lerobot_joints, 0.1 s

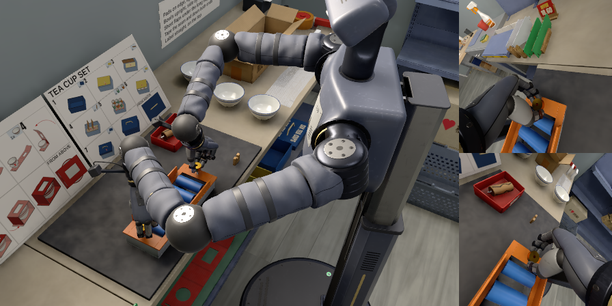R joints 86 9 -104 93 91 -104 -168, 436 -37 95, 4 13 -99, -29 -95 -14, 20, tips 15 28 124, 24 63 125, 6 62 125, -10 43 56, -22 42 51. L joints 76 32 -89 86 75 -112 172, 524 220 95, 6 -12 -99, 47 -87 14, 19, tips 15 -26 124, 23 -61 126, 6 -60 125, -10 -43 56, -22 -42 51. Torso joints 760. Base. Camera 206 921 1055, 10 -73 -68, -99 -17 3
{"right_j1.pos": 85.8, "right_j2.pos": 8.8, "right_j3.pos": -103.9, "right_j4.pos": 92.7, "right_j5.pos": 91.0, "right_j6.pos": -104.1, "right_j7.pos": -167.9, "right_grip.pos": 21, "right_thumb_x.pos": 15.0, "right_thumb_y.pos": 28.2, "right_thumb_z.pos": 124.0, "right_index_x.pos": 24.3, "right_index_y.pos": 63.3, "right_index_z.pos": 125.1, "right_middle_x.pos": 6.0, "right_middle_y.pos": 62.5, "right_middle_z.pos": 125.2, "right_ring_x.pos": -10.3, "right_ring_y.pos": 43.2, "right_ring_z.pos": 55.7, "right_little_x.pos": -21.9, "right_little_y.pos": 41.8, "right_little_z.pos": 50.8, "left_j1.pos": 76.2, "left_j2.pos": 32.3, "left_j3.pos": -88.5, "left_j4.pos": 86.0, "left_j5.pos": 75.2, "left_j6.pos": -112.2, "left_j7.pos": 172.3, "left_grip.pos": 20, "left_thumb_x.pos": 15.0, "left_thumb_y.pos": -26.2, "left_thumb_z.pos": 124.1, "left_index_x.pos": 23.2, "left_index_y.pos": -61.4, "left_index_z.pos": 125.7, "left_middle_x.pos": 5.8, "left_middle_y.pos": -59.7, "left_middle_z.pos": 125.2, "left_ring_x.pos": -10.0, "left_ring_y.pos": -43.0, "left_ring_z.pos": 55.8, "left_little_x.pos": -21.9, "left_little_y.pos": -42.1, "left_little_z.pos": 51.1, "t1.pos": 760.3, "forward.pos": 0.0, "left.pos": 0.0, "turn_left.pos": 0.0}

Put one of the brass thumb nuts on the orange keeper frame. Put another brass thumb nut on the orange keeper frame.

{"right_j1.pos": 85.8, "right_j2.pos": 8.8, "right_j3.pos": -103.9, "right_j4.pos": 92.9, "right_j5.pos": 91.0, "right_j6.pos": -104.1, "right_j7.pos": -168.0, "right_grip.pos": 5, "right_thumb_x.pos": 16.2, "right_thumb_y.pos": 44.7, "right_thumb_z.pos": 118.9, "right_index_x.pos": 22.7, "right_index_y.pos": 55.1, "right_index_z.pos": 122.8, "right_middle_x.pos": 5.7, "right_middle_y.pos": 54.5, "right_middle_z.pos": 121.4, "right_ring_x.pos": -10.5, "right_ring_y.pos": 42.9, "right_ring_z.pos": 55.8, "right_little_x.pos": -21.4, "right_little_y.pos": 41.5, "right_little_z.pos": 51.3, "left_j1.pos": 76.0, "left_j2.pos": 32.4, "left_j3.pos": -88.0, "left_j4.pos": 86.2, "left_j5.pos": 74.9, "left_j6.pos": -112.5, "left_j7.pos": 172.4, "left_grip.pos": 5, "left_thumb_x.pos": 16.8, "left_thumb_y.pos": -42.5, "left_thumb_z.pos": 120.1, "left_index_x.pos": 21.5, "left_index_y.pos": -50.5, "left_index_z.pos": 121.9, "left_middle_x.pos": 5.5, "left_middle_y.pos": -51.8, "left_middle_z.pos": 121.4, "left_ring_x.pos": -10.2, "left_ring_y.pos": -43.3, "left_ring_z.pos": 55.6, "left_little_x.pos": -21.5, "left_little_y.pos": -42.1, "left_little_z.pos": 51.1, "t1.pos": 759.5, "forward.pos": 0.1, "left.pos": 0.0, "turn_left.pos": 0.0}
